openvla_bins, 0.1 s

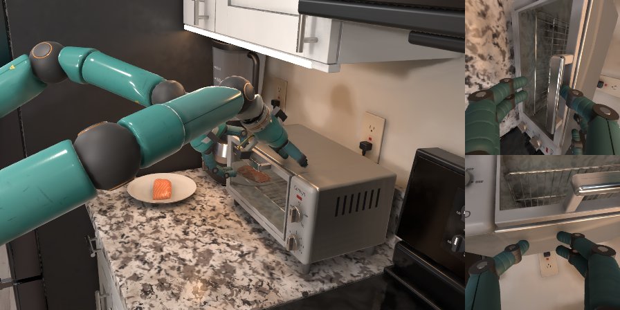R 137 2 989, 56 48 67, -49 -46 74, 39, tips 0 -28 145, 12 28 146, -12 27 146. L 12 13 1060, 62 56 55, 66 -75 3, 45, tips 0 33 146, 12 -29 146, -12 -29 146. Camera 587, 4 -93 -36

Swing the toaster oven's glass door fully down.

128 128 128 128 128 128 83 128 127 129 128 128 128 128 128 128 125 130 128 128 128 128 89 128 128 128 128 128 128 128 128 128
